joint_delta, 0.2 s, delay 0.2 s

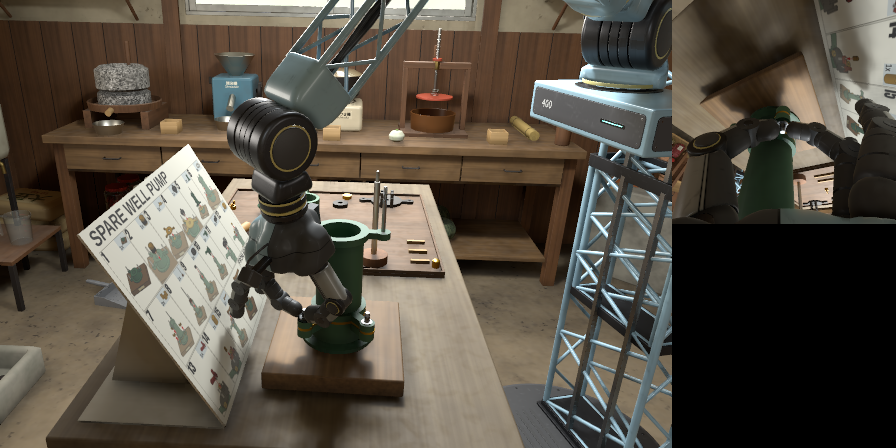R joints -29 62 -7 75 2 56 68, 748 301 971, -16 -16 -97, 72 -69 0, 7, tips 0 -18 158, 30 100 174, 0 13 160, -30 100 174. Torso joints 706. Base. Camera 859 985 1392, -21 -90 -37, -98 21 2

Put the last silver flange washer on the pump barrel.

R500500500500500500500502t500499500i500500500m500501500r500500500 B500500500
